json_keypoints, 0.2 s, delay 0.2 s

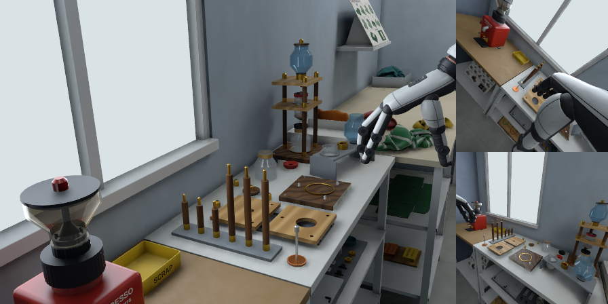R 440 218 268, 0 0 -100, 100 0 0, 136, tips 21 -16 175, 30 148 177, 6 149 178, -18 150 173, -40 147 146. Base. Camera 542 1187 593, 28 -91 -31, -96 -29 -5
{"arm": {"points": [439.7, 218.2, 388.2, 361.8, 218.4, 268.1, 518.1, 218.5, 268.4], "thumb": [21.2, -15.5, 175.3], "index": [29.9, 148.4, 177.0], "middle": [5.6, 149.1, 178.0], "ring": [-17.8, 149.7, 172.7], "little": [-39.9, 147.0, 145.9]}, "base": [0.0, 0.0, 0.000]}

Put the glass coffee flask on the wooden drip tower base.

{"arm": {"points": [441.0, 219.7, 387.7, 362.7, 219.6, 267.8, 519.0, 219.7, 267.7]}, "base": [76.1, 84.2, -0.129]}
